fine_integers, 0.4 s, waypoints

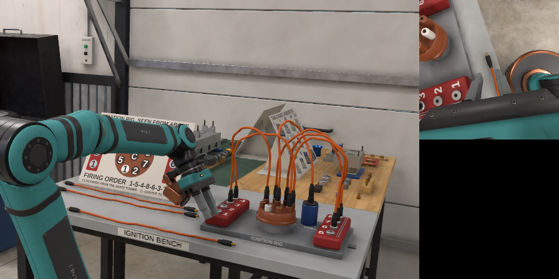R 379 -136 83, -2 -53 -85, -100 4 0, 30. Base. Camera -795 -722 539, 87 45 -18, 46 -88 5
37862,-13555,8303,18545,-19394,5367,2965,0,0,0

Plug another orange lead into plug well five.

37290,-14684,7495,19307,-18165,6106,2965,-1,-5,1
